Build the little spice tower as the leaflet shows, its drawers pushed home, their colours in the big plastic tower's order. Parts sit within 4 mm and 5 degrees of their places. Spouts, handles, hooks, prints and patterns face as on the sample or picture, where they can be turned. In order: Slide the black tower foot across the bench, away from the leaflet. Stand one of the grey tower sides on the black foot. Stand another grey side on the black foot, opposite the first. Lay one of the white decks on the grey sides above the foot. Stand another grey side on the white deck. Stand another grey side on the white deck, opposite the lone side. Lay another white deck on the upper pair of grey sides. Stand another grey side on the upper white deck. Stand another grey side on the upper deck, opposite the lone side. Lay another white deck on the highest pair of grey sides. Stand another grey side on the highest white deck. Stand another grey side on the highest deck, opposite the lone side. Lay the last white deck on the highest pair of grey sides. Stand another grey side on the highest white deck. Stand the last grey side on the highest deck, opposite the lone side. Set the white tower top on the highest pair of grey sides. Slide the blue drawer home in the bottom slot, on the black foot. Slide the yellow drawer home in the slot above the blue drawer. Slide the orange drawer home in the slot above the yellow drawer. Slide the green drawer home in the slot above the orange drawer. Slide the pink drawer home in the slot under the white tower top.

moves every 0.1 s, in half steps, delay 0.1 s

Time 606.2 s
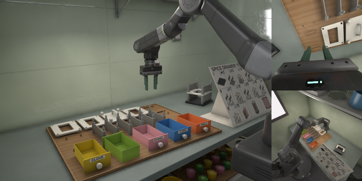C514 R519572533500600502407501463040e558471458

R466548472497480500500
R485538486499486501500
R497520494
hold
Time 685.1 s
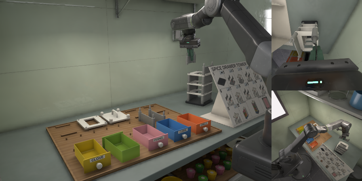C514 R588538580517596521422500563003e588474476

R518530516501508499500
R503518503
hold
hold
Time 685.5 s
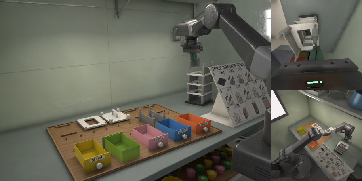C514 R593545587519596520427500568003e589482482

hold
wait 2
R497496494
R495496493
hold
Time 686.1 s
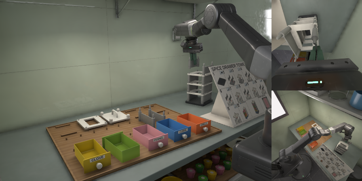C514 R593545586519596521427500568003e589482482

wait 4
R500498497
hold
hold
R500510497
R501524496499500501500
R501526496
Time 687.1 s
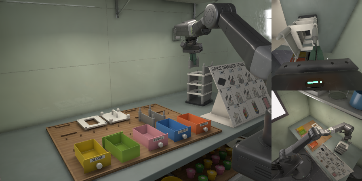C514 R593546586519596521427500568003e589482482

R500520497
R500516497
R500514497
R500520497
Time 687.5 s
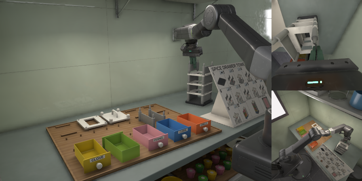C514 R593550586519596520427500568003e589483483

R500524497
hold
hold
R500508497
